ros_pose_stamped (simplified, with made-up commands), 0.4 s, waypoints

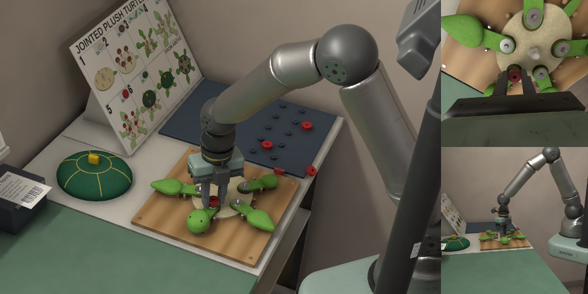R 390 279 36, 0 0 -100, -4 -100 0, 25. Base. Camera -707 787 1104, 72 -34 -61, -38 -92 6
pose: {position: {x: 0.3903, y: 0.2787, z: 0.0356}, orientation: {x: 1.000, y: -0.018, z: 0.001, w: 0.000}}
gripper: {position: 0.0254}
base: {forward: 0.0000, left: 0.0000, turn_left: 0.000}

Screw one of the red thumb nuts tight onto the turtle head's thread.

pose: {position: {x: 0.3900, y: 0.2786, z: 0.0357}, orientation: {x: 0.893, y: -0.450, z: 0.001, w: 0.001}}
gripper: {position: 0.0000}
